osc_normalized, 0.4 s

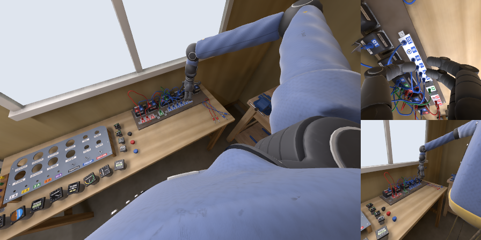R 732 -358 163, 5 4 -100, -93 38 -3, 21, tips 0 -22 159, 15 21 160, -15 21 160. Base. Head -24 57. Camera 123 -35 875, 50 -22 -84, -40 -92 0

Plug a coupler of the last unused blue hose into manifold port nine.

[-0.368, -0.470, -0.137, -0.156, 0.139, -0.039, 0.83, 0.000, 0.010, -0.007, 0.000, -0.015, -0.008, 0.000, -0.015, -0.008, 0.000, 0.000, 0.000, 0.000, 0.000]
